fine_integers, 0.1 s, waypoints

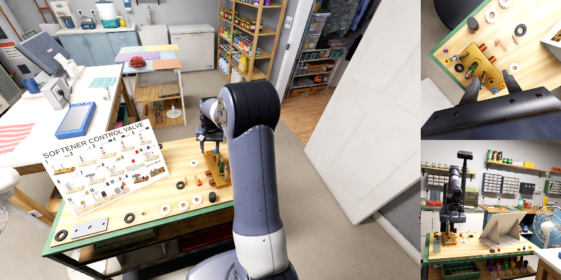R 555 -5 186, -4 1 -100, 31 95 0, 53. Base. Camera 22 133 759, 71 -19 -68, -25 -97 0
55495,-467,18614,-4865,-30652,-87,5293,0,0,0

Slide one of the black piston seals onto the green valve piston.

54620,4942,17699,-6274,-30026,-226,5999,-33,21,1
